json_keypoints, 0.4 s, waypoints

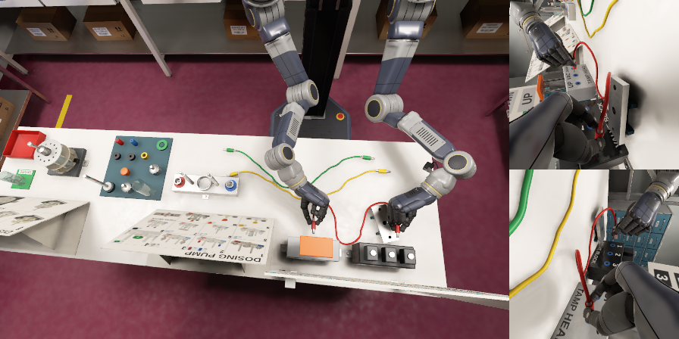R 685 -28 922, 79 -1 -61, 1 100 0, 1, tips 15 35 124, 16 59 125, 7 45 62, -10 43 56, -22 42 51. L 686 222 922, 79 -1 -62, 1 100 0, 1, tips 15 -37 124, 18 -59 126, 7 -45 63, -10 -43 56, -22 -41 51. Base. Camera 826 -109 1810, -32 -13 -94, -9 99 -10
{"right": {"points": [589.6, -27.4, 995.4, 684.7, -38.9, 922.3, 684.9, -17.6, 922.3], "thumb": [15.1, 35.4, 123.8], "index": [15.8, 58.9, 124.6], "middle": [6.8, 44.6, 62.4], "ring": [-10.0, 43.0, 55.8], "little": [-21.9, 41.7, 50.9]}, "left": {"points": [591.3, 223.3, 996.5, 685.8, 232.7, 922.4, 685.7, 212.1, 922.5], "thumb": [15.4, -36.7, 124.3], "index": [18.1, -59.4, 125.7], "middle": [6.6, -45.2, 62.7], "ring": [-10.4, -42.8, 55.9], "little": [-21.9, -41.4, 51.1]}, "base": [0.0, 0.0, 0.000]}

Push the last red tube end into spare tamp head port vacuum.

{"right": {"points": [594.6, -28.9, 992.9, 689.8, -39.5, 919.9, 689.9, -19.2, 919.8], "thumb": [17.2, 42.4, 121.8], "index": [16.8, 52.8, 123.5], "middle": [6.7, 44.7, 62.9], "ring": [-10.0, 42.7, 55.9], "little": [-21.5, 41.7, 51.1]}, "left": {"points": [595.8, 222.6, 993.8, 690.6, 231.9, 920.2, 690.5, 211.9, 920.1], "thumb": [18.4, -45.6, 121.8], "index": [16.9, -50.4, 122.6], "middle": [6.6, -45.3, 62.7], "ring": [-10.7, -43.1, 55.7], "little": [-21.4, -41.4, 51.0]}, "base": [-0.1, -0.1, 0.000]}
